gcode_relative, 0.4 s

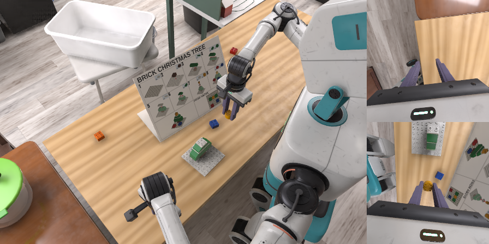R 352 -87 117, -1 -1 -100, 96 -28 0, 30. L 360 390 102, 0 0 -100, 97 -23 0, 54. Base. Camera 168 575 1001, 30 -49 -82, -86 -51 0

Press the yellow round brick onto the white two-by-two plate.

T1 G91 G1 X21.4 Y87.2 Z10.2 A-0.1 B0.0 C1.7 S0.2
